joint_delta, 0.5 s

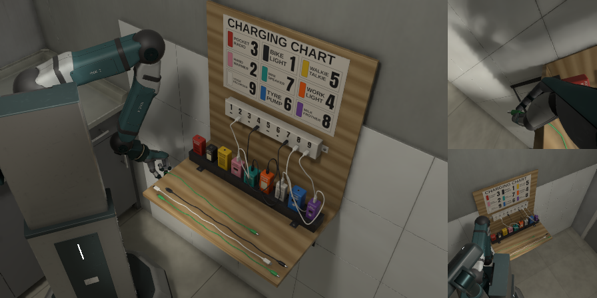R joints 91 71 136 -68 -31, 51 -327 808, -31 -12 -94, 40 -92 -1, 0, tips 15 34 124, 17 54 125, 7 44 64. Torso joints 784. Base. Camera -1107 -168 1989, 70 -24 -67, -32 -95 0

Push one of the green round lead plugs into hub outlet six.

R496390548611501500t502513496i502488496m500501498 B500500500
